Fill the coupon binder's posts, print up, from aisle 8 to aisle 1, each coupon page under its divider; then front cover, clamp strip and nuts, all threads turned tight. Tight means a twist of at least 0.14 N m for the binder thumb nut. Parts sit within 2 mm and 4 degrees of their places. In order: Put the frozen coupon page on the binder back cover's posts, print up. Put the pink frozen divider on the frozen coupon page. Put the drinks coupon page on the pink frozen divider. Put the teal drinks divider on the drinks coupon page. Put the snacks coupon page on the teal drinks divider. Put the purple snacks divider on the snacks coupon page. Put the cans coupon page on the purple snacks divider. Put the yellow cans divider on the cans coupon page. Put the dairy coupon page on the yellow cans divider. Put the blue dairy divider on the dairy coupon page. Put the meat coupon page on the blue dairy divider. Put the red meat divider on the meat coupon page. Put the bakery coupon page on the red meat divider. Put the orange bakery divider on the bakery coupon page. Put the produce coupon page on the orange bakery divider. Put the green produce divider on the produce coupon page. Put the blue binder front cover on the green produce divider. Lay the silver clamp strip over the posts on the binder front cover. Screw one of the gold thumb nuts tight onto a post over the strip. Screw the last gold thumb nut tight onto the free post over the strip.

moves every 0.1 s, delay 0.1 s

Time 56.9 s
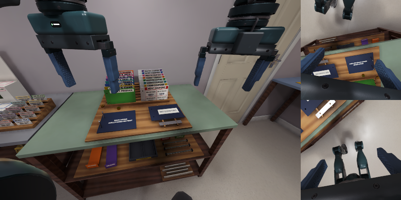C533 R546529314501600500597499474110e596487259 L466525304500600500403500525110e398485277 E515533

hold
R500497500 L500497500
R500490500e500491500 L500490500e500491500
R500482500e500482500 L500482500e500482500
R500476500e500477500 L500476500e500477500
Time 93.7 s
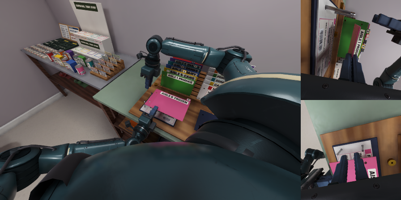C548 R496594360486599493549514586015e575546340 L508605332550500587500400500001e416573262 E465549

R509497500500501501500 L496500501
R520493500501501501500 L492500503
R534487501503500502500 L487501506
R543483502503500502500 L484502508
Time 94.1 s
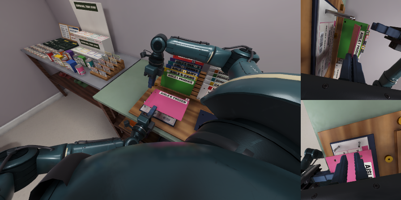C548 R504591360484599495550513586015e583544336 L505605334550500587499400501001e414573262 E465549

R549482502503500502500 L486503507
R551482502503500502500 L490504505500501500500
R551481503504500502500 L495505502
R551481503504500503500 L498507501
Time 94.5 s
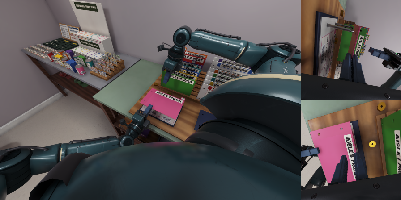C548 R525583362481598500550510586015e600536322 L501607336551500586500400500001e412572261 E465549

R551482502503500503500 L501507499
R552484502503501502500e528485459 L501506499
R553490502504501502500e523489459 L501504500
R554496502504500502500e520489458 L500503501
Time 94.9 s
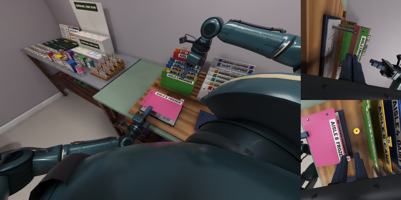C548 R550576363477597507550506587015e612530305 L501609336551500586500400501001e413574260 E465549

R554500502503500502500 L500502501
R553501502503500502500 L499502501500499500500
R554502502504501502500 L499501500
R555502502504501502500 L499500498
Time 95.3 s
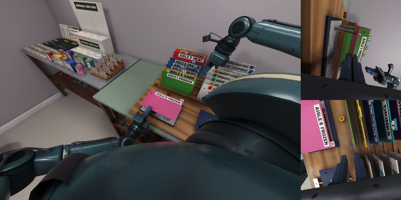C548 R570577363474596511550504587015e617525289 L501610336550500587500400501001e413574260 E465549

R554502502504500502500 L500500498500501500500e500497501
R550503502504500502500e504504480 L501501499500502500500e500496502
R540503501503500501500 L501501501
R528502501502500501500 L501501501500500500500
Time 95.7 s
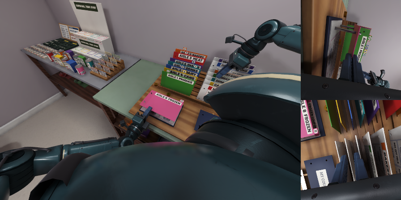C548 R591578364471594516550501587015e619526280 L501610336551500586500400500001e413573261 E465549

R514500501
L500500500
hold
hold
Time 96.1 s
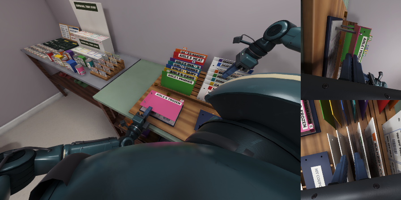C548 R595578364471594517550500587015e619526280 L501610336551500586500400500001e413574261 E465549

R500500500
hold
R500501500
R500505500 L500502500
R500510500 L500506500
R500516501 L500510500
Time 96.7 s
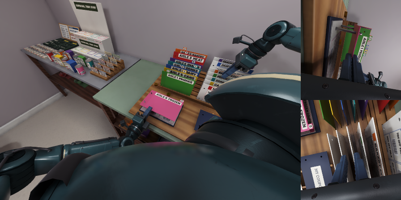C548 R595579364471594517550500587015e619526280 L501611336551500586500400501001e414574261 E465549

R500520501 L500512500
R501518501 L500510500
R500513500501500499500 L500507500
R500507500 L500504500
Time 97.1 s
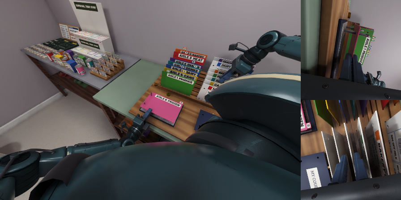C548 R595587364471594517550500587015e619527280 L501616336551500586500400500001e415576260 E465549

hold
hold
hold
R500499500500500500484 L500500500500499500516
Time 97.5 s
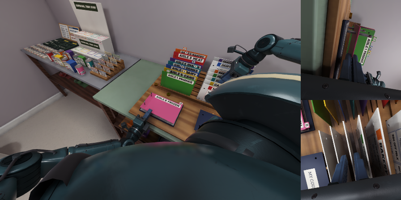C548 R595588364472594517550499587015e619527280 L501616336551500586500400501001e415577260 E465549

hold
R500500500
hold
hold
